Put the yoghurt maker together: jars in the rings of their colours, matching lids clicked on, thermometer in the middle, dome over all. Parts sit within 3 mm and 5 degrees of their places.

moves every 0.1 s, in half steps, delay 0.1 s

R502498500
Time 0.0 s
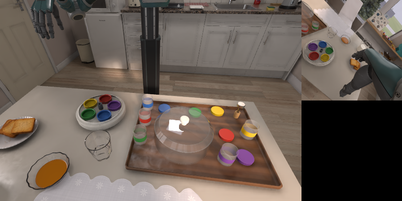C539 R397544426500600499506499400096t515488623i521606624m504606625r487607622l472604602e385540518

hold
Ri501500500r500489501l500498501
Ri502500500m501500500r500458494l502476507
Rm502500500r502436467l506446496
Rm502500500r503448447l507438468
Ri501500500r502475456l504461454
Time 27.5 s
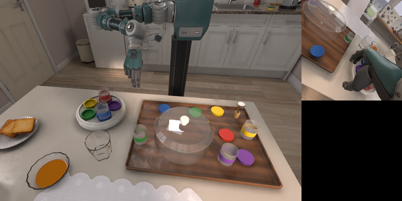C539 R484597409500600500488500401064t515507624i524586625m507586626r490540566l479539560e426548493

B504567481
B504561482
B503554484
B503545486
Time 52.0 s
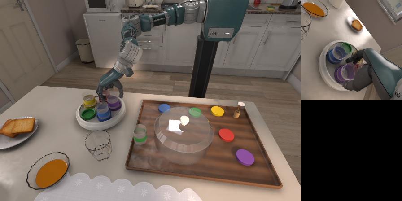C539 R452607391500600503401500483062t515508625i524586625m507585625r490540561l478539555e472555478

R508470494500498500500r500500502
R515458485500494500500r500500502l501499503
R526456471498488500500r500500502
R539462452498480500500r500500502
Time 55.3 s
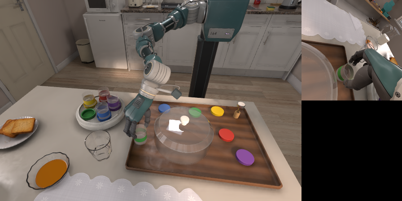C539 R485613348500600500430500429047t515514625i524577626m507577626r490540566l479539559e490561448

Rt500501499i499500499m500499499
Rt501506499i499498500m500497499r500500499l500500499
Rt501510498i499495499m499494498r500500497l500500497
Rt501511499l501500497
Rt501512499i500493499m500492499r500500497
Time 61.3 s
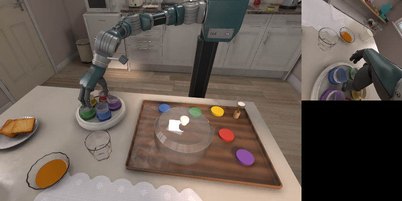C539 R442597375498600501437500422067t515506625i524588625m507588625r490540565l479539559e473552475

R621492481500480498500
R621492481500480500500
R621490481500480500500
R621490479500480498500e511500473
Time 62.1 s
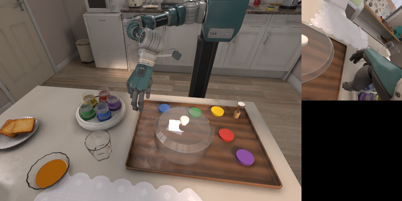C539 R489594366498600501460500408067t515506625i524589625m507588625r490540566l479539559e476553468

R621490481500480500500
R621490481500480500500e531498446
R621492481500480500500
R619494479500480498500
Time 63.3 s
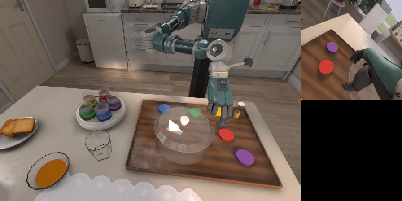C539 R557600354500600500497500400067t515506625i524589625m507588625r490540566l479539559e500560438

R568576490500490500500
R552560493498492498500
R536540496498494498500
R518520499
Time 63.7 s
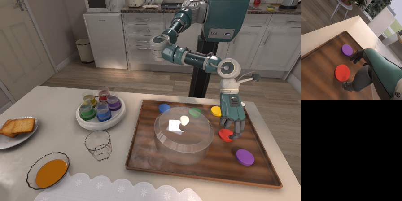C539 R572616352500600500505500400067t515506625i524589625m507588625r490540566l479539559e509568433

R508508500
hold
hold
hold
R500508506
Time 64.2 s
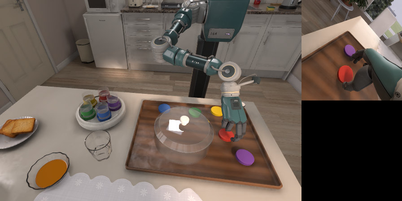C539 R573618351500600500506500400067t515506625i524589625m507588625r490540566l479539559e511569433

R498520508
R498528508
R498528504t500502500i499497500m500497500e500508504
R500522502t500507500i499492500m500492500
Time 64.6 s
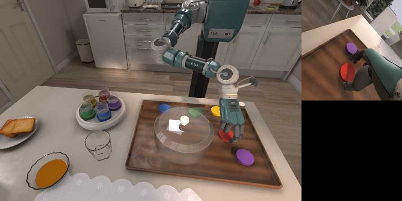C539 R573622352500600500506500400067t515506625i524589625m507588625r490540566l479539559e510571434

R500516502t500511500i500488500m500488500
R502508502t500510500i500490500m500495500
Rt500498500i500495500m499500500
Rt500502500i499500500m499498500
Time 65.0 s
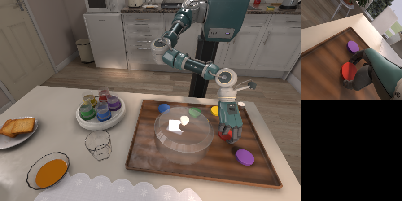C539 R572625352500600500506500400054t515511625i524579626m507581625r490540566l479539559e511572434

Rt501507499i499498499m500496499r500500498l500500499
Rt501513499i500496500m500494499r500500497l501500497
hold
Rt501512499i500493500m500493499r500500497
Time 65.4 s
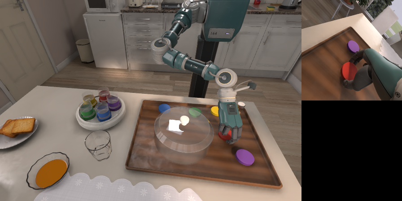C539 R572625352500600500506500400053t515512624i524580625m506580625r490540563l479539557e511572434

Rr500500497l501501498
Rl501500498
Rt500512499i499494499r500500497l500500498
R502498502l500500498
R502488502
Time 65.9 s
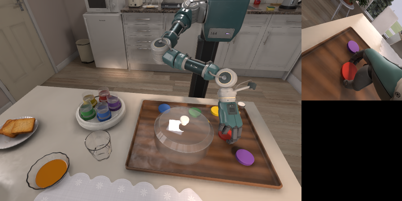C539 R572625352500600500506500400052t515512625i524579626m506580625r490540560l479539555e511572434

R500474502r500501498l500501498
R494450504
R486430507
R471412512r500501499l500501499
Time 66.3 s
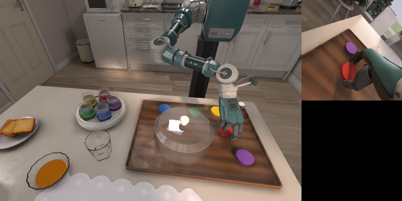C539 R572619353500600500506500400052t515512625i524579625m506579625r490541558l479540552e510570434

R459406518e461454512
R441410523e447452525
R430424530r499501499l500501499e442458535
R416446535
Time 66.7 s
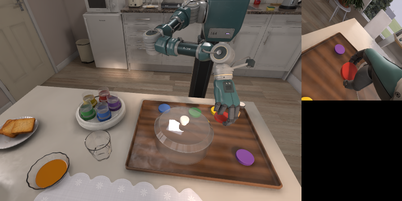C539 R562601356500600499506499400052t515512625i524579625m506579625r490541557l478541551e502562437

R408466539
R400484540
R396496542
R392504544
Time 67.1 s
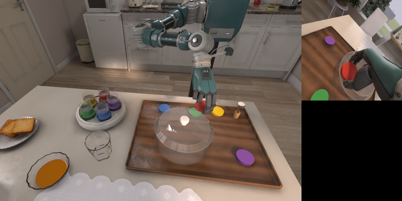C539 R543595364500600499506499400052t515512625i524579625m506579625r490542556l478542551e489558448

R392504544
R392502544502500500500e451486585
R394502544e458480580
R394502544
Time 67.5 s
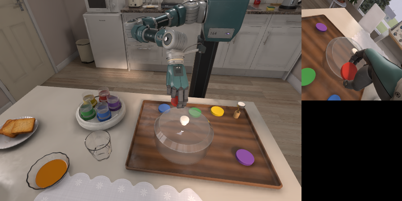C539 R521596372500600500506500400052t515512625i524579625m506579625r490542556l478542551e478556465

R392504544
R392504544
R392504544
R394502544
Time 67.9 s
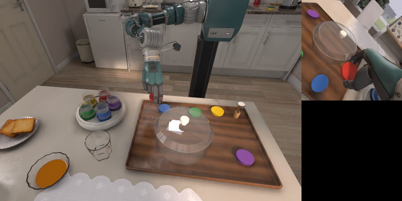C539 R499597381500600500506500400052t515512625i524579625m506579625r490542556l478542551e471553481

R392502544
R392502544
R392502544
R394502544
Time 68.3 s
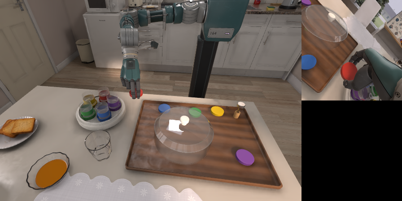C539 R478597389500600500506500400052t515512625i524579625m506579625r490542556l478542551e468550494

R394504544
R394502544
R394502544
R404502541
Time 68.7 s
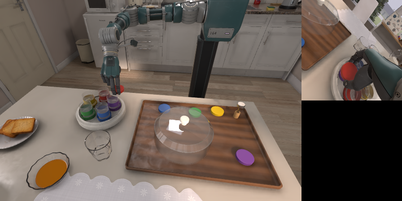C539 R456598398500600499506499400052t515512625i524579625m506579625r490542556l478542551e468547502

R420502534
R445500525
R467498516
R486498509
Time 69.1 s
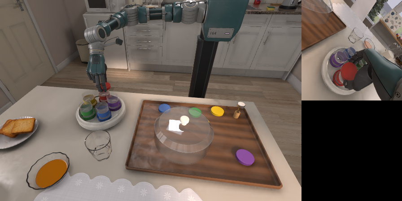C539 R442598404500600499506499400052t515512625i524579625m506579625r490542556l478542551e468547504

hold
Rt502513499r500501500
hold
hold
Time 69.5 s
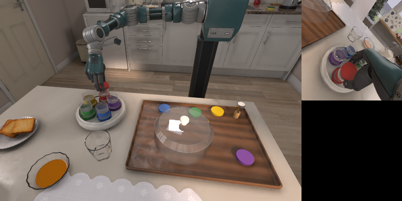C539 R440598405500600499506499400052t515512625i524579625m506579625r490542556l478542551e468547504

R502504500
R500510500502500500500
R500518500
R500520502
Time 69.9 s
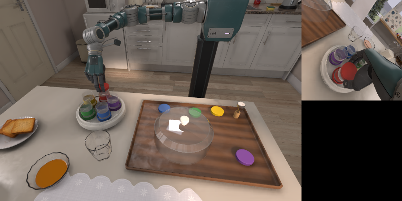C539 R439599404500600500506500400052t516512625i524579625m506579625r490543556l478542551e468547503

R502518502
R504514502t500509499i499496499m500495499
R504508500t500503500i500499500m500498500
R502506502t500499500i500501500m500501500
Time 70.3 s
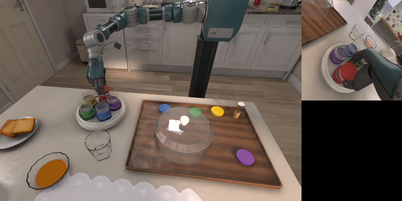C539 R439604404500600500506500400053t516511625i524579625m506579625r490543556l478542551e468548502

R502502502t500499500m500502500
Rt500499500i500502500m500502500
Rt500498500i500503500m500503500
Rt500495500i500507500m500506500r500499501l500499501
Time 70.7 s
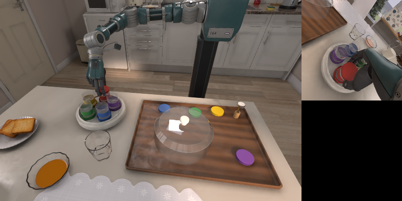C539 R439604404500600500506500400056t516509625i524580625m506581625r490543556l478542551e468548502

Rt500495500i500507500m500507500r500498504
Rt500497500r500499504l501498505
Rr500499507l501499503
R504492502i500501500l501499506
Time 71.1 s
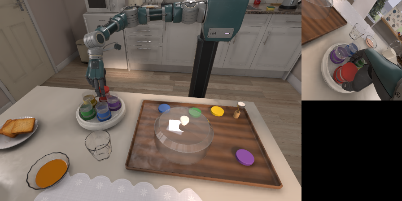C539 R439604404500600500506500400068t516505625i524587625m506588625r490541560l478540554e468548502

R506484502r500499505
R514472499498496500500r500500502l500499504
R526464497498492500500r500500502l500500502
R548464493500486500500l500500501
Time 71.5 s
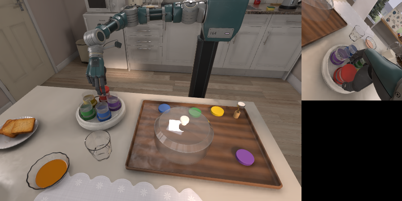C539 R440602404500600500507500400069t515505625i524588625m506588625r490540565l479539558e468547503

R570472490500478500500
R587488487500472500500
R599506487500468500500
R605522486500466500500
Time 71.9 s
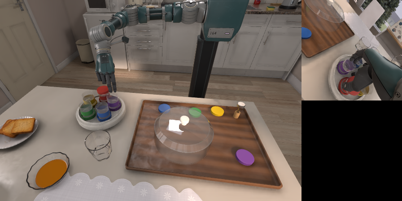C539 R454597402500600500523500403069t515505625i524588625m506588625r490540566l478539559e468547503

R607532484500466500500e499508482
R605536484500466498500e501510474
R605536484500466498500
R605538486500466498500
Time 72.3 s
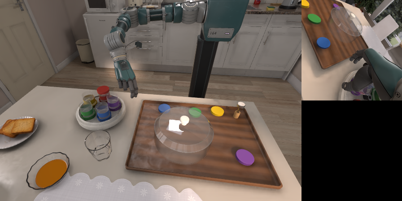C539 R475604398500600500545500411069t515505625i524588625m506588625r490540566l478539559e468548500

R605538486500466500500
R603538484500466500500
R603536484500466500500
R597534487500470500500
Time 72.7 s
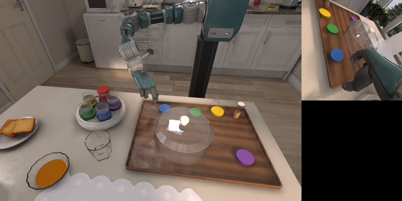C539 R495612395500600500565500424069t515505625i524588625m506588625r490540566l478539559e469553493

R584530489500474500500e510518459
R564524492500480500500
R544514496498486500500
R526506499498492500500
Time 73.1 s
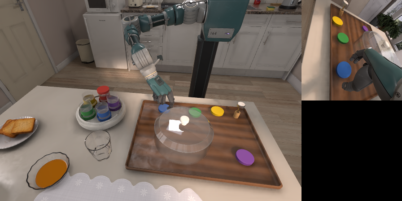C539 R511617392500600500577500436069t515505625i524588625m506588625r490540566l478539559e471557484

hold
hold
hold
hold
R500510502
